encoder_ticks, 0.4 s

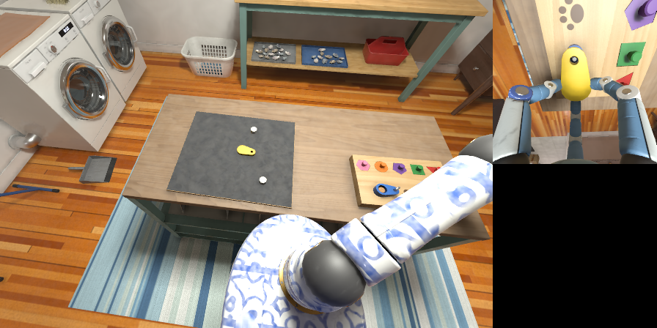R joints 51 58 -13 60 12 61 -31, 395 -521 109, 2 -4 -100, 85 -53 4, 39, tips 0 -30 146, 28 17 146, -17 12 145. Torso joints 544. Base. Camera 8 159 778, 52 6 -85, 12 -99 0
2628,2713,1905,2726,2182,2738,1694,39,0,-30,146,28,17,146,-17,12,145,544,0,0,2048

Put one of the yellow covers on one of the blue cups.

2627,2729,1906,2729,2184,2718,1698,24,1,-5,134,0,-10,127,-8,7,141,544,0,0,2048
